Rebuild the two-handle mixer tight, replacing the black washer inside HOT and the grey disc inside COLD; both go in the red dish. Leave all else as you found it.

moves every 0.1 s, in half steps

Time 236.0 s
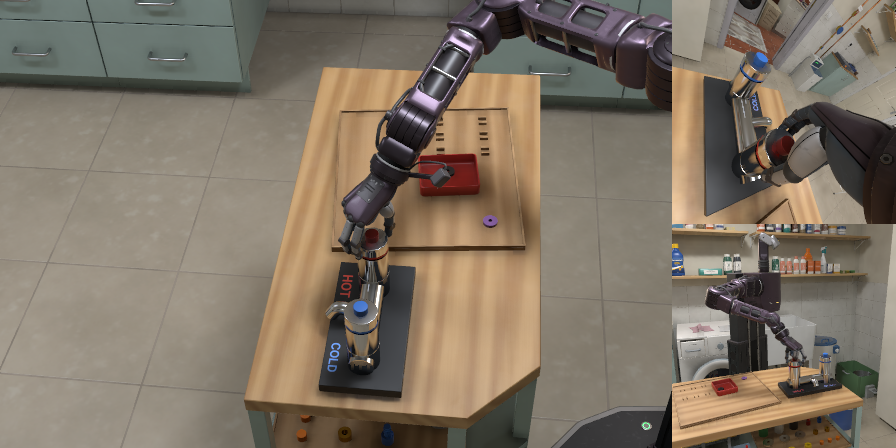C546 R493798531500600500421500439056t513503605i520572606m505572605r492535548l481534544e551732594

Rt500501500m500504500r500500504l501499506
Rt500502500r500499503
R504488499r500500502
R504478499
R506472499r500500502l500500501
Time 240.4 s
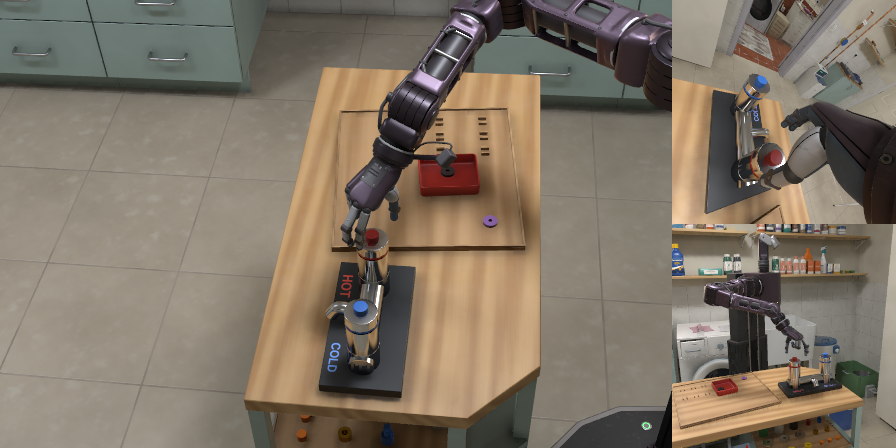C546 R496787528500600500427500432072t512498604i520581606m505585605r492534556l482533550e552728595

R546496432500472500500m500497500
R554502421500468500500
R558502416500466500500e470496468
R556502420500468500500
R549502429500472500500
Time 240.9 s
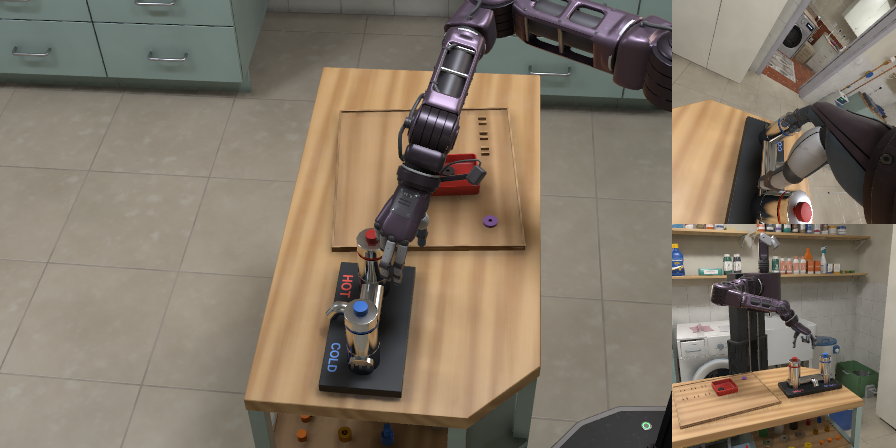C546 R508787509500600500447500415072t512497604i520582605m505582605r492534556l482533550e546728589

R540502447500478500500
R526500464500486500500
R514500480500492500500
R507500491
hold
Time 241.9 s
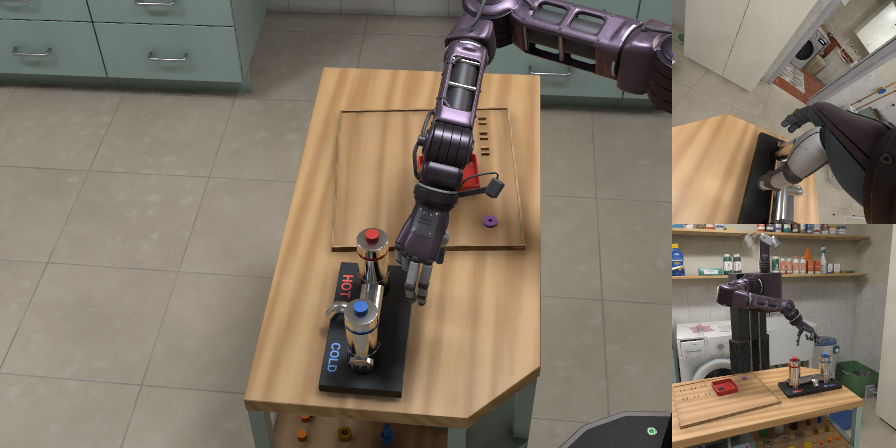C546 R514787501500600500454500411072t512497604i520582605m505582605r492534556l482533550e546728582

B507553451
B508560444
B509561443
B508557446
B507549454
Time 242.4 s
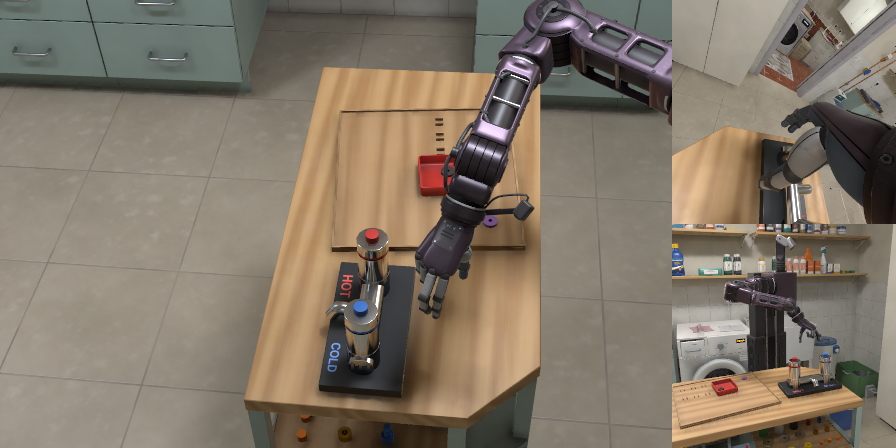C546 R521787493500600500438500422072t512497604i520582605m505582605r492534556l482533550e567728568

B505537465
B503522479
R501500504 B502508492
B506506493
B514513484
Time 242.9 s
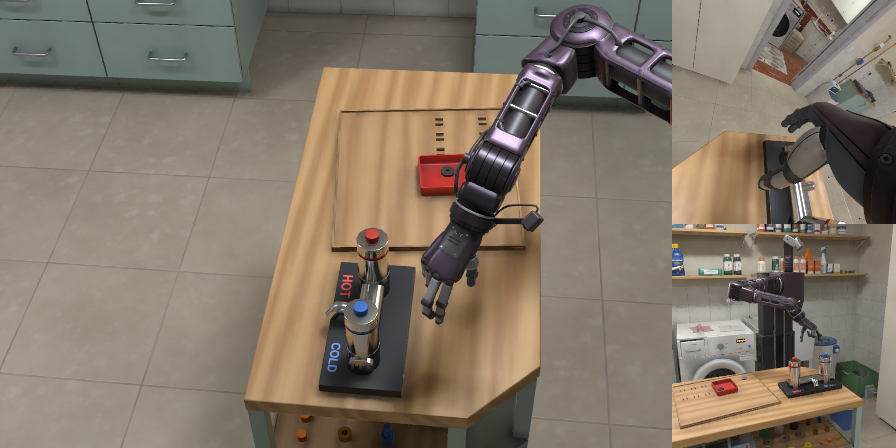C546 R522787491500600500432500426072t512497604i520582605m505582605r492534556l482533550e574728562

B524524472
B532532463
B538539456
B543543450
B547546445
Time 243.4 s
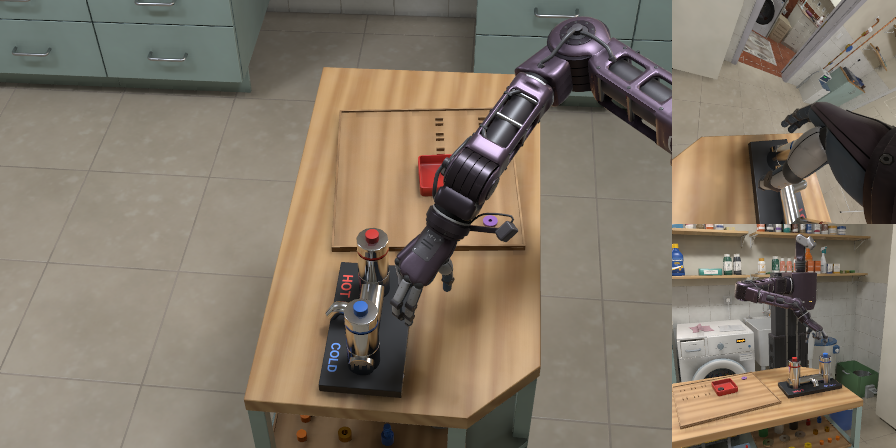C546 R511787490500600500423500436072t512497604i520582605m505582605r492534556l482533550e572728553

B549547444
B548546445
B545543449
B541539453
B535535459
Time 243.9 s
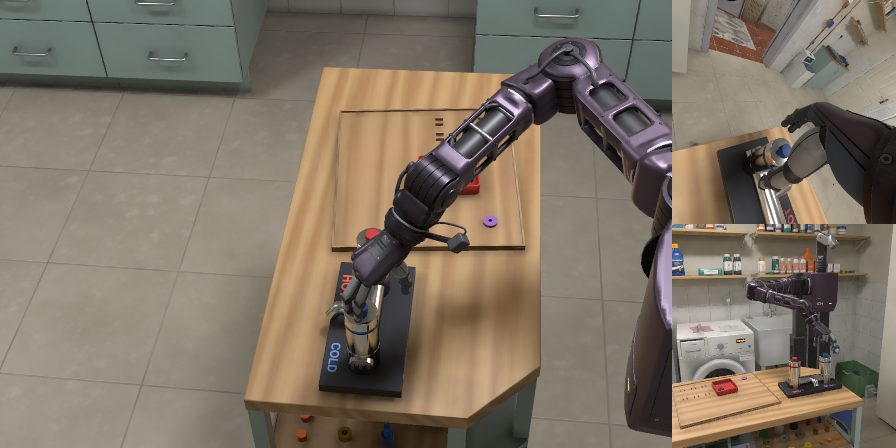C546 R494787491500600500412500453072t512497604i520582605m505582605r492534556l482533550e567728541

B527527468
B519520477
B510510488
hold
hold
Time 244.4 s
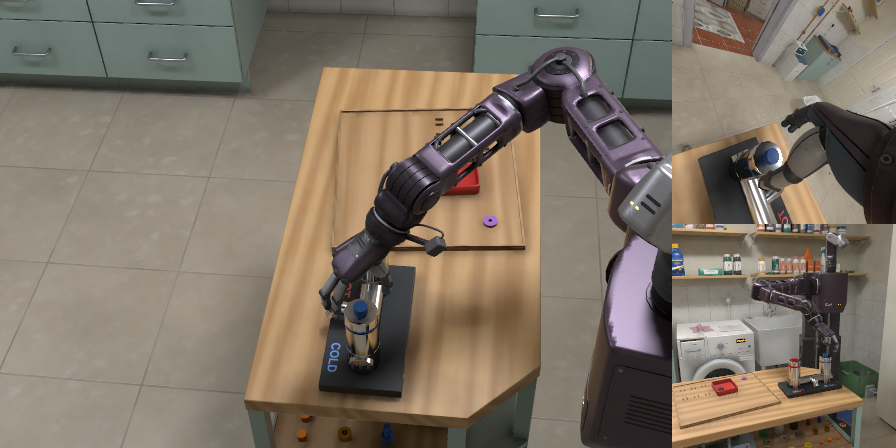C546 R488787492500600500409500459072t512497604i520582605m505582605r492534556l482533550e565728537

hold
hold
hold
hold
hold
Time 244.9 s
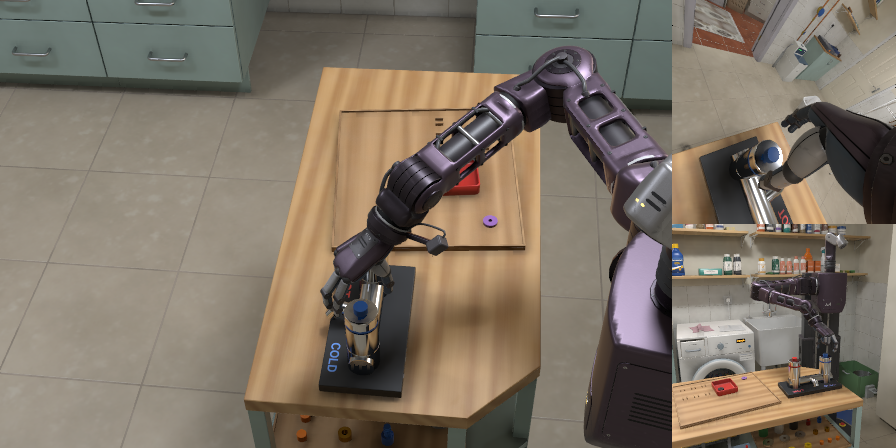C546 R489787493500600500409500459072t512497604i520582605m505582605r492534556l482533550e565728537

hold
R496502502
R493508507
R495520507
R498528502
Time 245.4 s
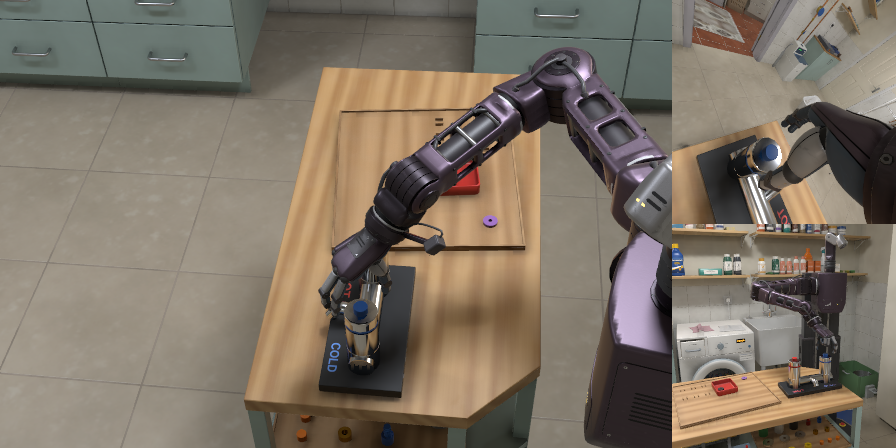C546 R488789494500600500409500459072t512497604i520582605m505582605r492534556l482533550e564729537

R500534498
R502536498
R502532498
R502526498
R500514498
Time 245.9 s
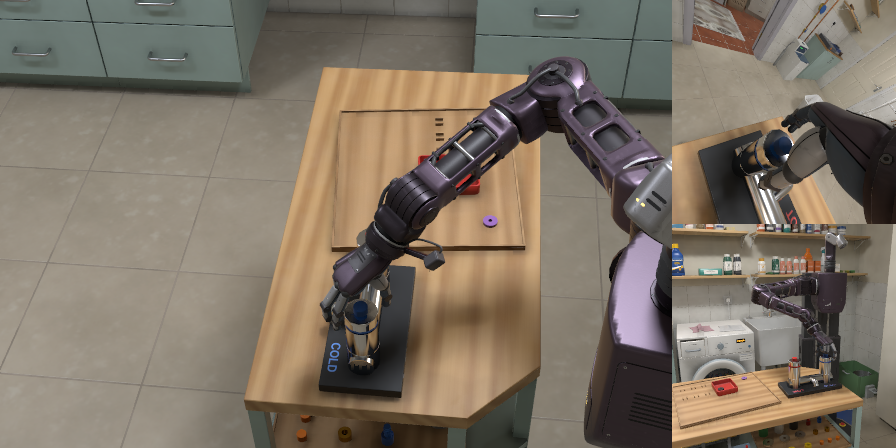C546 R488797494500600500409500459072t512497604i520582605m505582605r492534556l482533550e563733537

R500506498
hold
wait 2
Rt500506500i500496500m500495500
R499498496
Rt500506500i500496500m500495500
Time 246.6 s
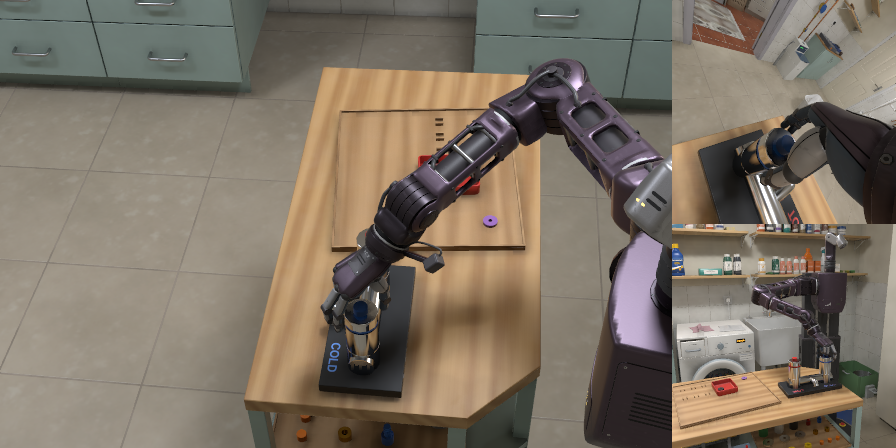C546 R488798494500600500409500459065t512501604i520579606m505578605r492534556l482533550e563733536

Rt500506500i500496500m500495500
Rt500506500i500496500m500495500
Rt500506500i500496500m500495500
Rt500505500i500496500m500495500
Rt500505500i500496500m500495500
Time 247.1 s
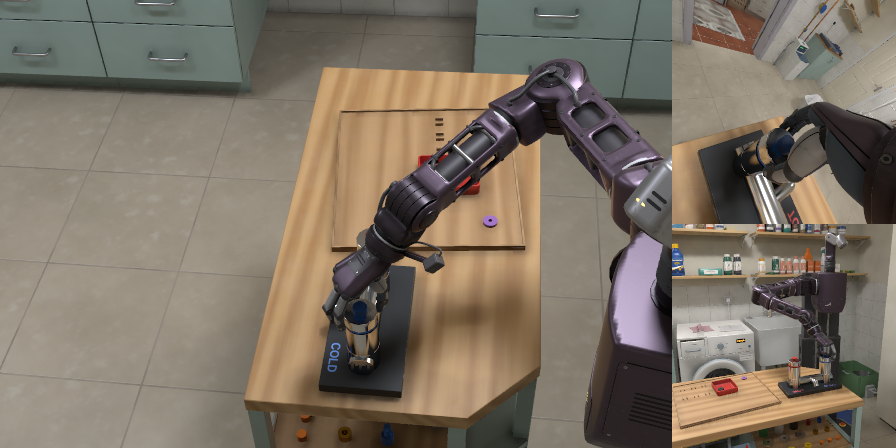C546 R488798494500600500409500459050t512509604i520573605m505571605r492534556l482533550e563733536

Rt500505500i500496500m500495500
Rt500499500i500496500m500495500
Rt500499500i500495500m501500500
Rt501508500i500497500m500497500
Rt502528495i499490499m500490498r500500498l501500498
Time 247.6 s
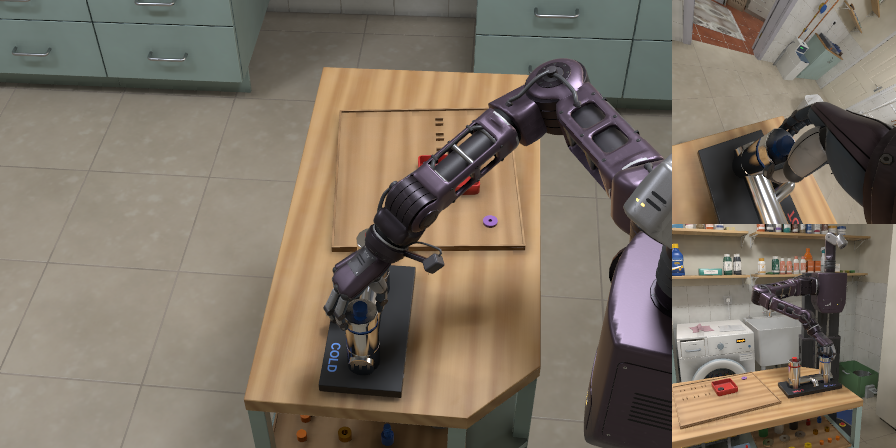C546 R488798494500600500409500459045t513510605i520569606m505567605r492534556l482533550e563733536

Rt504543486i499482497m499481494
R502496498t504544482i498478495m499478492r500500497
R500488498t504544481i498476494m500476491l501500498
R499478496i497475494m500475491r500500498
R499468496r500500498l501500498
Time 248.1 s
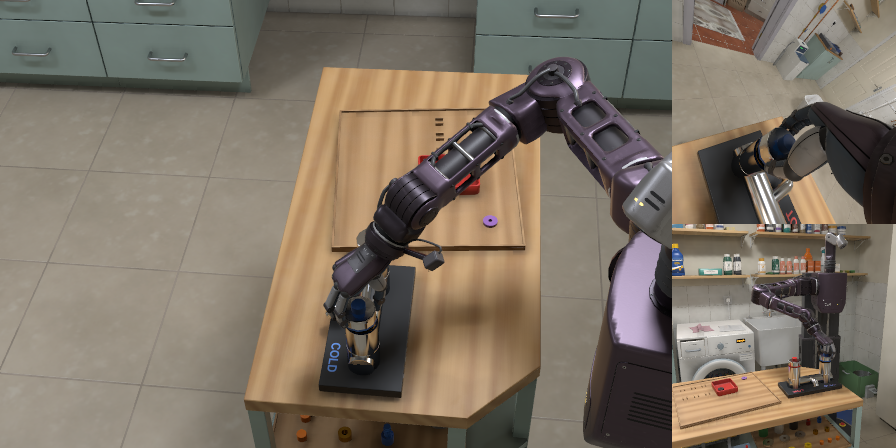C546 R488796494500600500409500459041t513513604i521568605m505567605r492534552l483533547e563732537

R501470496i497476494r500500498l500500498
Rt503541484i498478495m500477492r500500498l500500498
Rt502533489i498482497m501481494r500500498l500500498
Rt502536487i498481496m501479493r500500498
Rt503540484i497478495m500477492r500501498l500501498
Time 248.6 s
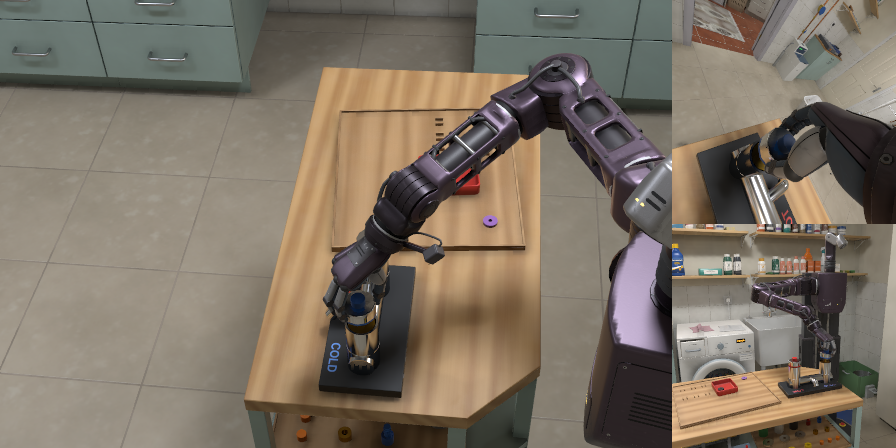C546 R488793494500600500409500459041t513513604i521568605m505567605r492533549l482533545e564731537

R502498498t504544481i497476494m500475491
hold
R502492498t503539485i498479495m500479493r500501499l500501499
R502480500500502500500t503535488i497481496m500481494
R509476507t502532490i497483497m500483495
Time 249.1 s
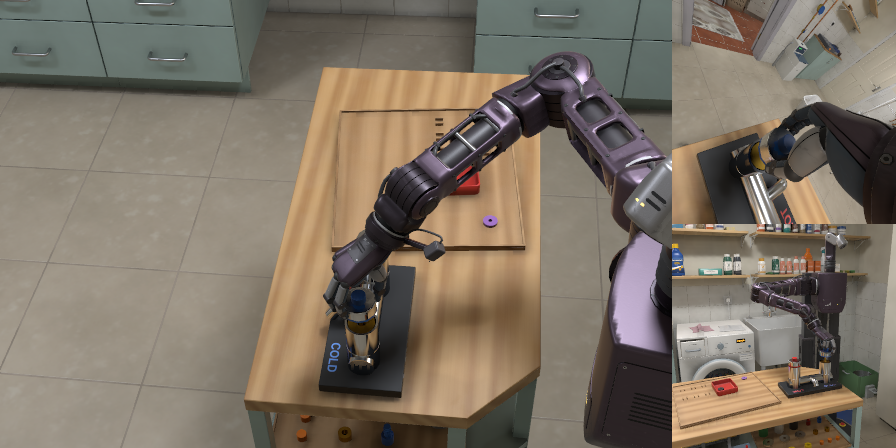C546 R488791494500600500408500460041t512513604i521568605m505567605r492535548l482534543e564730537

R520484518500504500500t502530491i497484497r499501499l500501500
R536496532500506500500t502529492i498485498
R552502546500508500500t502528493i498486498m500484496
R566512558502508500500t502527493m500485496
R573524567502508500500
